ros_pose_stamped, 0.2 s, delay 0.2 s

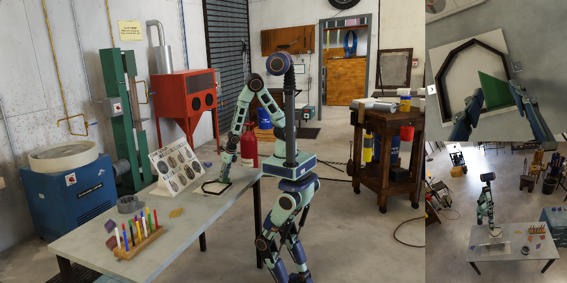R 345 226 71, 31 6 -95, 20 -98 0, 51. Base. Camera -915 1631 850, 66 -70 -28, -74 -67 -8
pose: {position: {x: 0.3448, y: 0.2259, z: 0.0707}, orientation: {x: -0.982, y: -0.097, z: -0.159, w: 0.017}}
gripper: {position: 0.0513}
base: {forward: 0.0000, left: 0.0000, turn_left: 0.000}

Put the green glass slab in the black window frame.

pose: {position: {x: 0.3448, y: 0.2263, z: 0.0631}, orientation: {x: -0.982, y: -0.097, z: -0.159, w: 0.017}}
gripper: {position: 0.0406}
